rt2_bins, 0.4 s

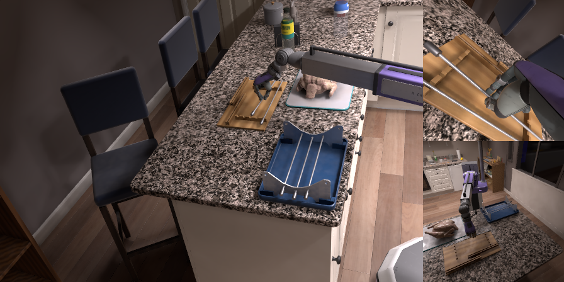R 915 12 74, 0 0 -100, 96 29 0, 2, tips 15 38 122, 23 56 121, 6 55 123, -8 29 69, -17 31 61. Base. Camera -37 1338 1072, 57 -57 -59, -77 -61 -16

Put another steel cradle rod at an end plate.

0 113 149 178 129 126 128 255 128 128 128 128 128 128 128 128 128 128 128 128 128 128 128 128 128 128
